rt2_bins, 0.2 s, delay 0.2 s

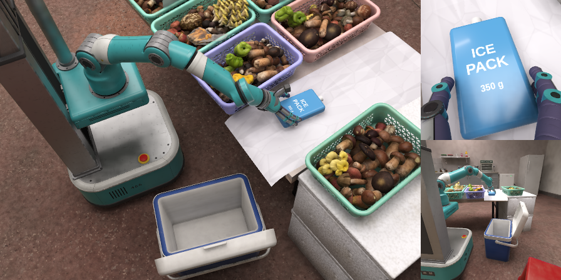R 594 -386 588, 74 -9 -67, -16 -99 -5, 91, tips 0 -52 126, 10 51 127, -10 56 125. Camera 132 -1092 1773, 12 51 -85, 93 -37 -8

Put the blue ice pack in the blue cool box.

0 133 128 124 125 131 137 85 128 121 128 128 136 127 128 131 127
